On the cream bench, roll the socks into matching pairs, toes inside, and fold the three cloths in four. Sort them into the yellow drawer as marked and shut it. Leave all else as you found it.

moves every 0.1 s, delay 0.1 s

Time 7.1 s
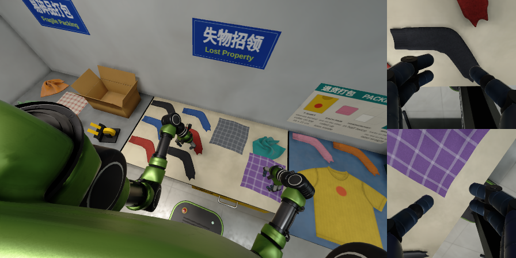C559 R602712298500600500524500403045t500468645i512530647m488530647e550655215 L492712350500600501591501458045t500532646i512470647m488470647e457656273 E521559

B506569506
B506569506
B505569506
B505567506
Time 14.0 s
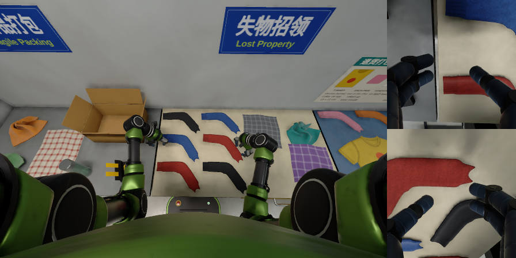C562 R573713330500600500557500418045t500468645i512530647m488530647e554653234 L451713339500600500600500493045t500532646i512470647m488470647e447654255 E500562

hold
R500502499 L500502499
hold
hold
hold
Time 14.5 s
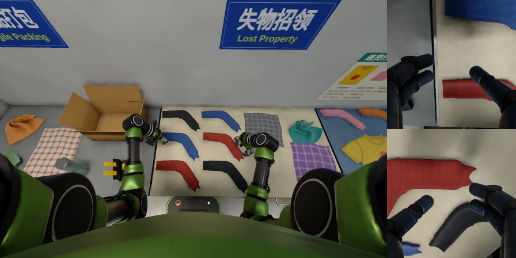C562 R573711330500600500557500418045t500468645i512530647m488530647e554654234 L451711339500600500600500493045t500532646i512470647m488470647e447655255 E500562

L508500501
R500501499 L517500503
R499502499500501500500 L529500505
R499502498 L538500507
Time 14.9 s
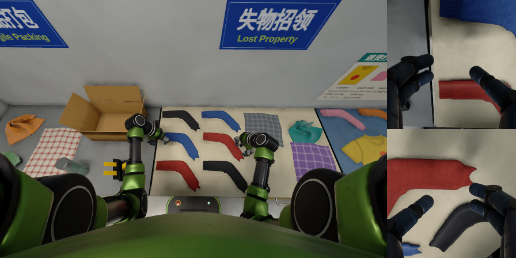C562 R573711330500600500557500418045t500468645i512530647m488530647e554654234 L455711340500600500600500493045t500532646i512470647m488470647e447655255 E500562

R499503498500501500500 L544499508500501500500
R499503498500501500500 L546499508
R499503498 L546500508
R499503498500501500500 L545501509
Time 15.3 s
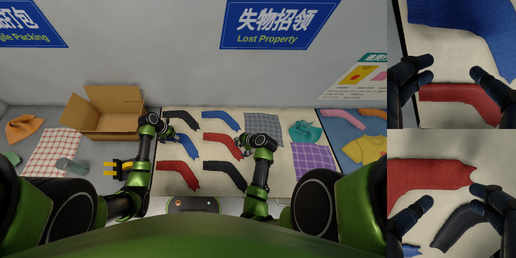C562 R572712329500600500556500417045t500468645i512530647m488530647e554654233 L470711343499600500600501492045t500532646i512470647m488470647e448655258 E500562

R499503498500501500500 L545501510
R500504498 L545502510500501499500
R500505498500501500500 L545503510
R501505498 L544505510
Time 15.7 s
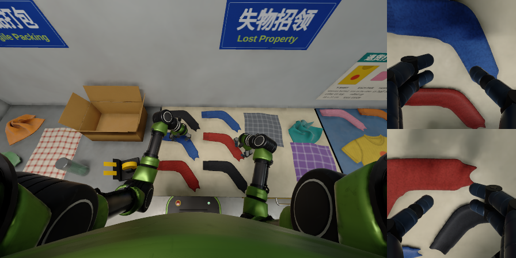C562 R572714329500600500555500417045t500468645i512530647m488530647e553654233 L486712347499600500600501491045t500532646i512470647m488470647e451654263 E500562

R501505498500502500500 L544506511
R501506498 L544507512
R501507498 L544508512501501499500
R502507498 L543508512
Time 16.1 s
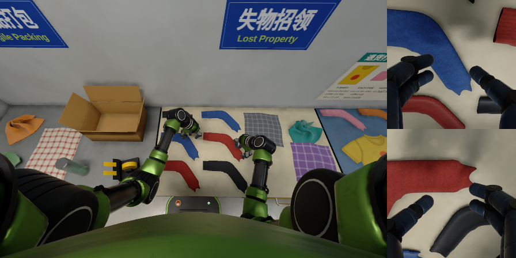C562 R572716329500600499554499416045t500468645i512530647m488530647e553654233 L502714351499600499600501491045t500532646i512470647m488470647e455652270 E500562

R502507498501501500500 L543509512
R502507498 L542510513
R502508497 L542510513
R502508498500501500500 L541509513
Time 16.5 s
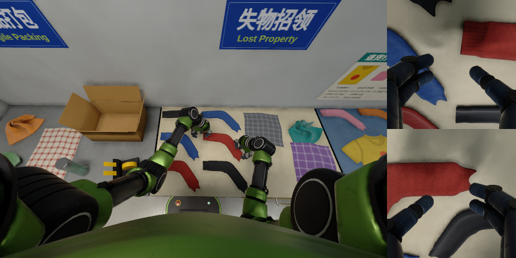C562 R573719328500600500553500415045t500468645i512530647m488530647e553654232 L517718355499600500600501490045t500532646i512470647m488470647e462649279 E500562

R502507498 L535508511500501499500
R502504499 L527506508
R501502498 L515503504
hold
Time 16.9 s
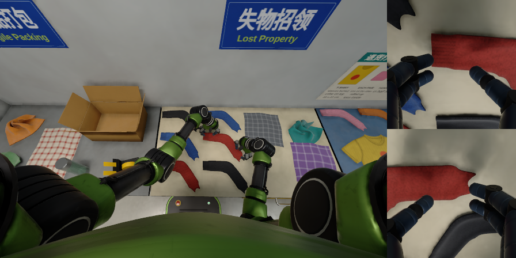C562 R574721328500600500552500415045t500468645i512530647m488530647e552654232 L529721359500600499599500489045t500532646i512470647m488470647e470643288 E500562

hold
hold
hold
hold
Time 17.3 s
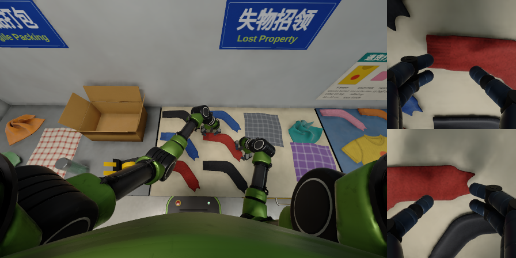C562 R574721328500600500552500415045t500468645i512530647m488530647e553654232 L530721360500600500599500489045t500532646i512470647m488470647e471642289 E500562

hold
R499499500
L499500500
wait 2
L499499499
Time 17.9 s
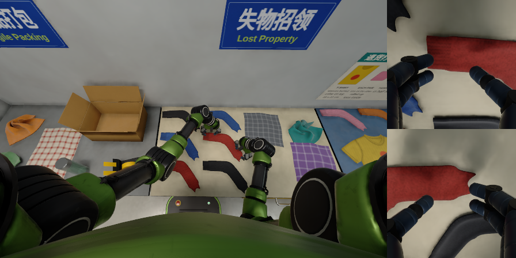C562 R574721328500600500552500415045t500468645i512530647m488530647e553654232 L530721360500600500599500489045t500532646i512470647m488470647e471642289 E500562

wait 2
R498507501 L499506499
R497514502 L499514499
R497519503 L499519500
R497519503 L500519500
R498513501 L500512500
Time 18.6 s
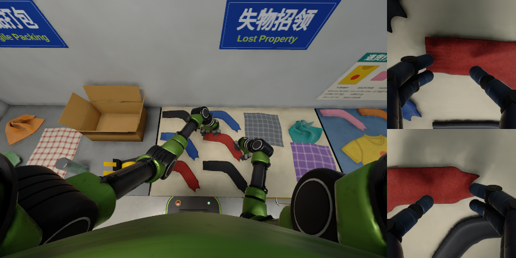C562 R573725329500600500552500415045t500468645i512530647m488530647e553654234 L530725360500600499599500489045t500532646i512470647m488470647e472641291 E500562

R499506500 L499506499
hold
hold
hold
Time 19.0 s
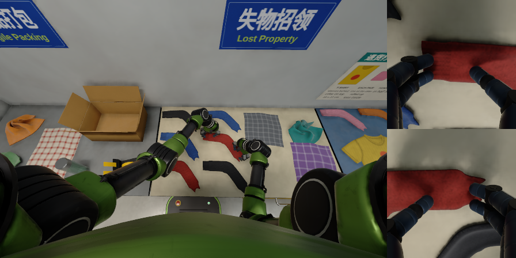C562 R573729329500600500552500415045t500468645i512530647m488530647e554655234 L530729360500600500599500489045t500532646i512470647m488470647e473640292 E500562

hold
R499501500 L500501499
R499503499 L500503499
R499505499 L500504499
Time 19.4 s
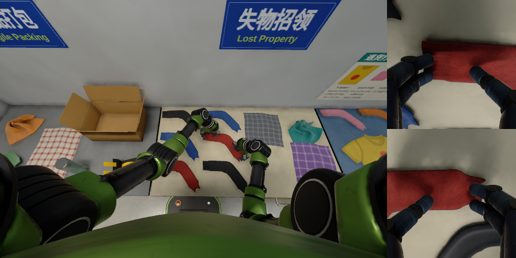C562 R573729329500600500552500415045t500468645i512530647m488530647e554655234 L530729360500600500599500489045t500532646i512470647m488470647e473640292 E500562

R499505499 L499505499
R500505499 L499505499
R500505499 L499505499
R500505499 L499505499
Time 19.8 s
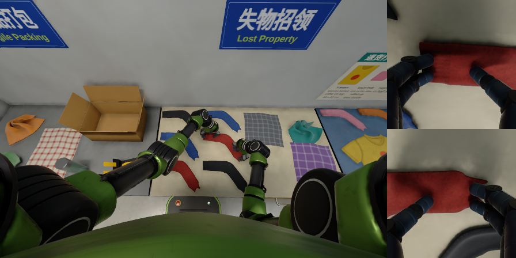C562 R573731329500600500552500415045t500468645i512530647m488530647e554655235 L530731360500600500599500489045t500532646i512470647m488470647e474639293 E500562

R499505499 L499505499
R499505499 L499504499
R499499499 L499499499
hold
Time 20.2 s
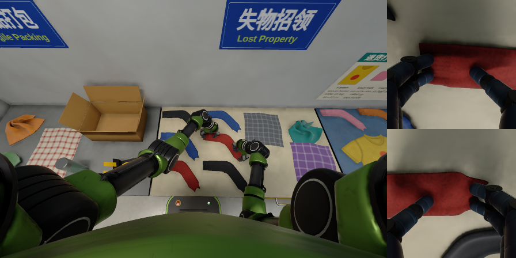C562 R573733329500600500552500415045t500468645i512530647m488530646e554655236 L530732360500600500599500489045t500532646i512470647m488470647e474638295 E500562

hold
hold
hold
hold
hold
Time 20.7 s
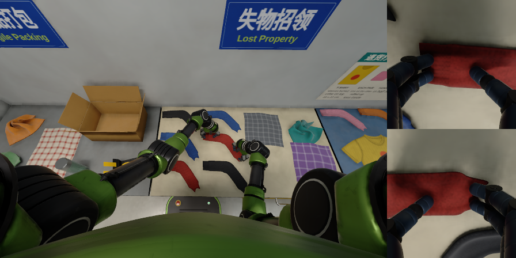C562 R573732329500600500552500415045t500468645i512530647m488530647e554655235 L530732360500600500599500489045t500532646i512470647m488470647e474638294 E500562

hold
R499500499 L500500499
R499501499 L499501499i500499500
R499502499 L499502499
R499503499 Lm500499500
hold
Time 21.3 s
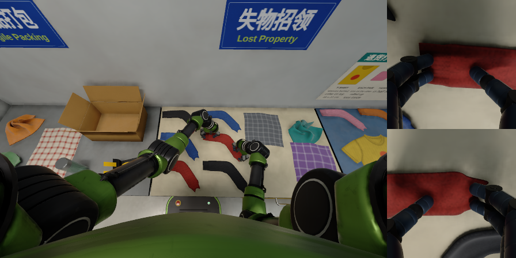C562 R573732329500600500552500415045t500468645i512530647m488530647e554655235 L530732360500600500599500489045t500532646i512470646m488470647e474638295 E500562

R499502499
hold
hold
Rt500500501
R499501499
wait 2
Rt500503500i500498500m500498500 Lt500497500i500502501m500502501
R499502499t500506500i500495500m500495500 L500502498t500495500i500504500m500504500
R499502500 L501502498i500505500m500505500
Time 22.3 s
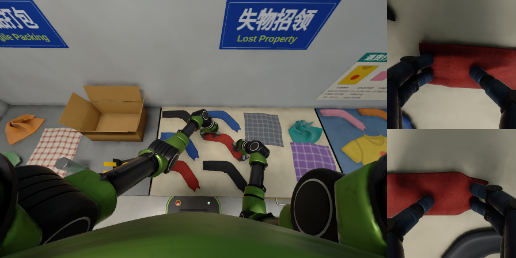C562 R573732330500600500552500415043t500470646i512530647m488530647e554655236 L530732361500600500599500489044t500531646i512470647m488470647e474638295 E500562

R498502501t500506500i500495500m500495500 L502502498t500495500i500505500m500505500
R498502502t500506500i500495500m500495500 L503501498t500495500i500505500m500505500
R498502501t500506500i500495500m500495500 L503501498t500495500i500505500m500505500
R498502501t500505500i500495500m500495500 L503502498t500495500i500505500m500505500
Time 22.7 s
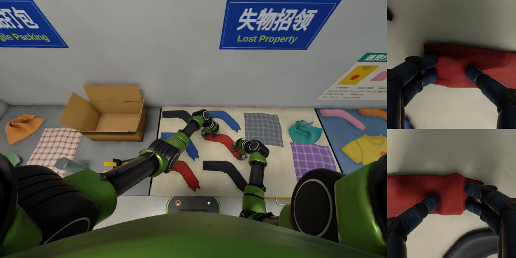C562 R573732330500600500552500415031t500476646i512524646m488524646e554655236 L531732360500600500599500489033t500525645i512475646m488475646e475637295 E500562

R498502501t500505500i500495500m500495500 L502502498t500495500i500505500m500504500
R498501501t500505500i500495500m500495500 L502502498t500495500i500504500m500504500
R498502501t500505500i500495500m500495500 L502502498t500495500i500504500m500504500
R498502502t500505500i500495500m500495500 L502502498t500495500i500504500m500504500
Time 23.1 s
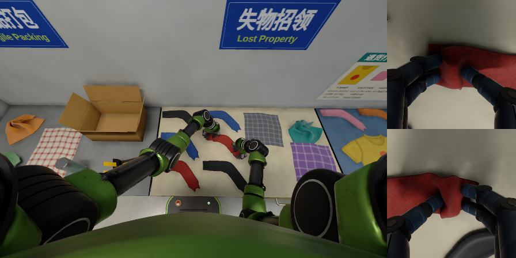C562 R572732331500600500552500415020t500482645i512519646m488519646e555655237 L532732360500600500599500489022t500520645i512481646m488480646e476637296 E500562

R498502502t500505500i500495500m500495500 L502502498t500495500i500504500m500504500
R498501502t500505500i500495500m500496500 L502502498t500496500i500504500m500504500
R498501501t500505500i500495500m500496500 L502502498t500496500i500504500m500504500
R498502501t500505500i500495500m500496500 L502502498t500496500i500504500m500504500
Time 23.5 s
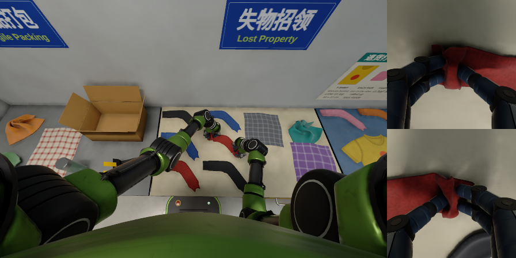C562 R571732332500600500552500415009t500487645i512513646m488514646e555655237 L533732360500600500599499489013t500515645i512485646m488485646e477636296 E500562

R498502501t500505500i500495500m500496500 Lt500496501i500504501m500504501
Rt500504500i500495500m500496500 Lt500496501i500504501m500504501
Rt500504500i500495500m500495500 Lt500496500i500504500m500504500
Rt500505500i500495500 Lt500494500i500505500m500505500
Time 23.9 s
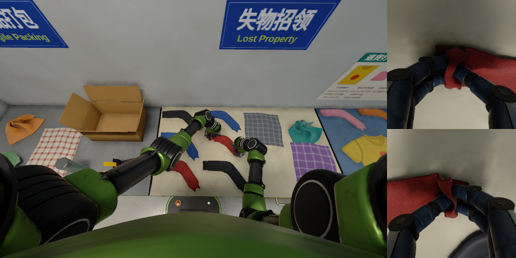C562 R571732333500600500552500415000t500492645i512508647m488510646e555655238 L534732360501600500599499489004t500511646i512489647m488489647e477636297 E500562

Rt500499500i500494500m500495500 L499502498t500494500i500505500m500505500
R500502498t500499500i500494500m500494500 Li500505500m500505500
Rt500500499i500493499 Lt500500499i500506500m500506500
R500502499i500499499m500493499 Li500507499m500507499
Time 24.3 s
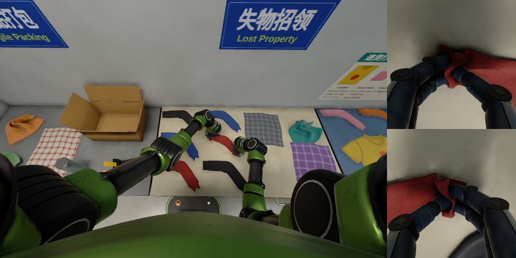C562 R571732333500600500552500415000t500490646i512505648m488506647e555655238 L534732360501600500599499489000t500508647i512492648m488492647e477636297 E500562

Rt500506498i500495498m500496498 Li500507499m500507499
Rt500510496i500493496m500494496 Lt500493498i500504498m500503498
Rt500513494i500489495m500492495 Lt500488496i500505497m500505497
Lt500484494i500508495m500508495
hold
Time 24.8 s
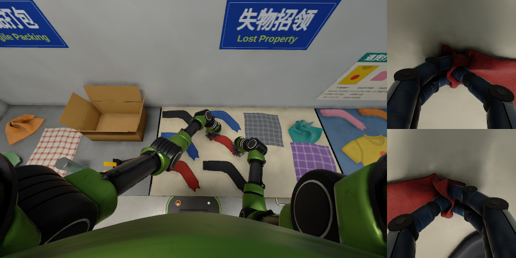C562 R571732333500600500552500415000t500491646i512504647m488505647e555655238 L534732360500600500599500489000t500509646i512495647m488495647e477636297 E500562

hold
R499497499 L498498499
R499492499 L499493498m500509496
R499484500500499500500 L499485498500499500500
R498477500 L500477497501498500500
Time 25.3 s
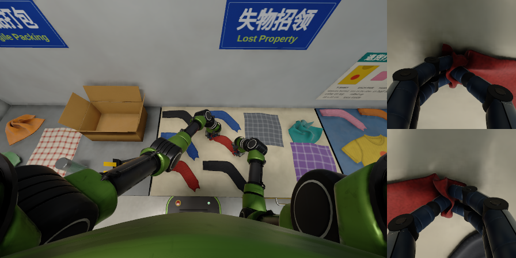C562 R571731332500600500552500415000t500491645i512504647m488505646e555655237 L534732360500600500599500489000t500507646i512494647m488495647e477636295 E500562

R498473500500499500500 L500472497
R497471499500499500500 L501471496500498501500
R498471500500498500500 L501471497500498501500
R498471500 L501472498
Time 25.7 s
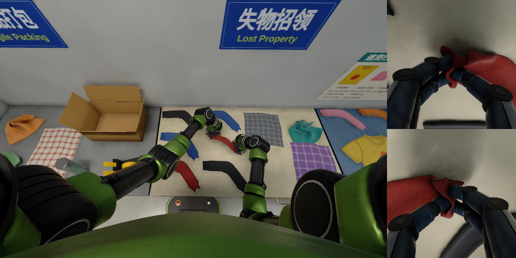C562 R570723333500600500553500415000t500491645i512504647m488505646e555655236 L534723359500600500600500491000t500507646i512494647m488495647e474641290 E500562

R498472501 L501471498500498500500
R497472500500499500500 L501472498
R497475500 L501475497500498500500
R498480499500499499500 L500480498
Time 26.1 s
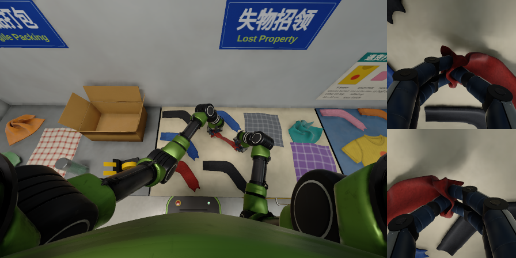C562 R570713333500600500555500416000t500491645i512504647m488505646e555655235 L535713358500600500600500494000t500507646i512494647m488494647e472643287 E500562

R499488499 L500488498
R499494499499499500500
hold
hold
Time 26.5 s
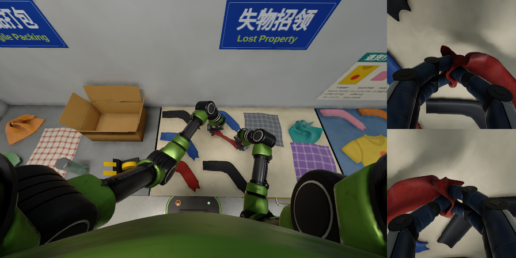C562 R570708333500600500555500417000t500491645i512504647m488505646e555655236 L535708358499600500600501495000t500507646i512494647m488494647e472643286 E500562

L499499499
hold
hold
B498504500
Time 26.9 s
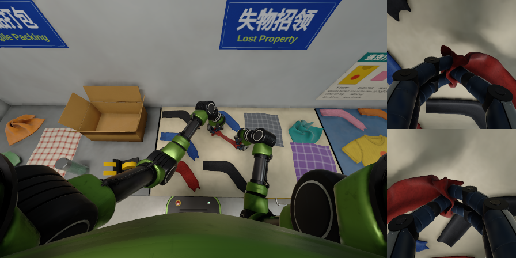C562 R569708333500600499556500417000t500491645i512504647m488505646e555655236 L535708358499600500600501495000t500507646i512494647m488494647e472643286 E500562

B493513500
B488525500
B483536500
R495497497501500499500 B478544500
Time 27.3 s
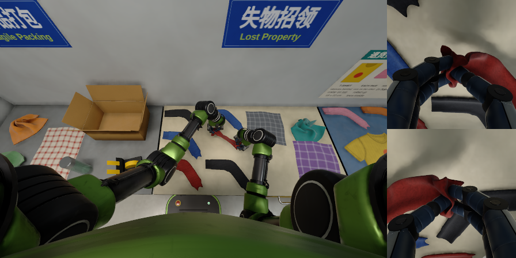C562 R568708332499600499556500417000t500491645i512504647m488505646e554655235 L533708357499600500600501495000t500507646i512494647m488494647e471643285 E500562

B475551500
R499499499 B473555500
B472557500
B472557500
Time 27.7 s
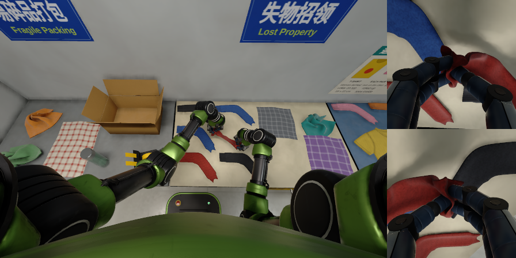C562 R569708333500600500556500417000t500491645i512504647m488505646e558655237 L535708358500600500600500495000t500507646i512494647m488494647e475644287 E500562

B473555500
B475550500
B479543500
B483534500
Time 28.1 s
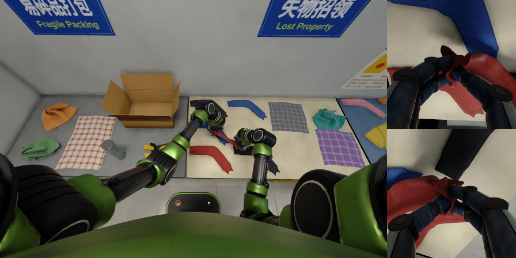C562 R570708334500600500556500417000t500491645i512504647m488505646e558655237 L536708358500600500600500495000t500507646i512494647m488494647e476643288 E500562

B488524501
B493512501
hold
hold
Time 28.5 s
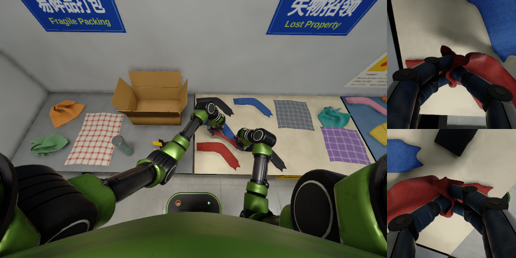C562 R571707334501600500556500417000t500491645i512504647m488505646e557655237 L536708359500600500600500495000t500507646i512494647m488494647e474643287 E500562

hold
hold
hold
hold
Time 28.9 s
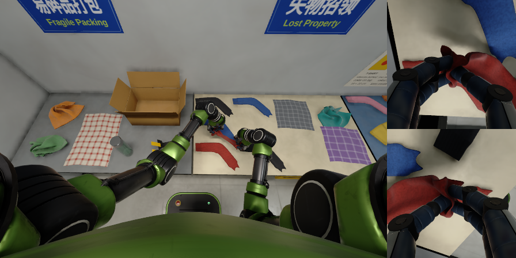C562 R569708333500600500556500417000t500491645i512504647m488505646e554655235 L535708358499600500600501495000t500507646i512494647m488494647e471643285 E500562

hold
hold
hold
hold
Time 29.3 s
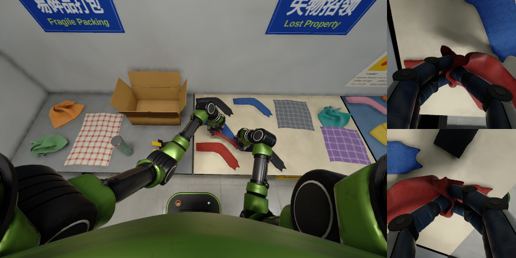C562 R570708333500600500556500417000t500491645i512504647m488505646e555655236 L535708358500600500600501495000t500507646i512494647m488494647e472643286 E500562

hold
hold
R499502499 L498502498
R499505500500499500500 L497505498500499500500
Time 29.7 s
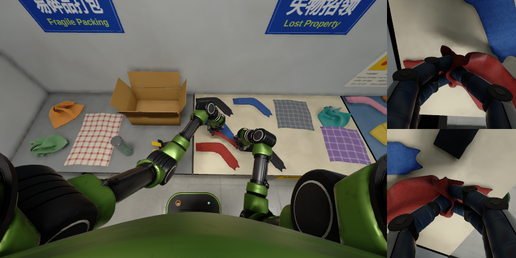C562 R569708333500600500556500417000t500491645i512504647m488505646e555655236 L535708358499600500600501495000t500507646i512494647m488494647e472643286 E500562

R498509502500498500500 L495509498500498500500
R498511503500497500500 L493511498
R498513503500497500500 L492513498500498499500
R498513502501497500500 L492514497500497499500
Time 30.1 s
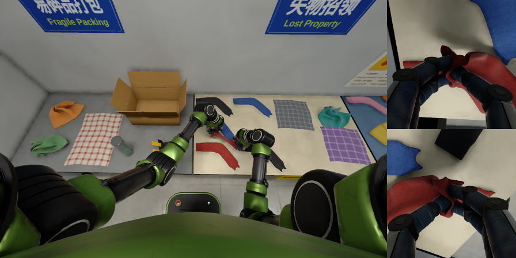C562 R569711334500600500558500418000t500491645i512504647m488505646e555655237 L533711358499600500600501496000t500507646i512494647m488494647e471644285 E500562

R496512499501497500500 L493512495
R495510495 L492510492
R493509491 L492508489
R493507488 L492507487
